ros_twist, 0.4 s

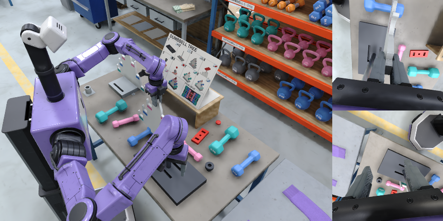R 410 -390 401, 0 0 -100, -84 54 0, 66. L 471 29 340, -1 0 -100, 93 38 -1, 16. Base. Camera 243 -871 1181, 21 69 -70, 95 -30 -1

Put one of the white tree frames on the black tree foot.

right_twist: {linear: {x: 0.000, y: -0.001, z: 0.000}, angular: {x: 0.00, y: 0.00, z: 0.00}}
right_gripper: {position: 0.066}
left_twist: {linear: {x: 0.051, y: -0.228, z: -0.032}, angular: {x: 0.00, y: 0.00, z: 0.00}}
left_gripper: {position: 0.001}
cmd_vel: {linear: {x: 0.000, y: 0.000}, angular: {z: 0.000}}
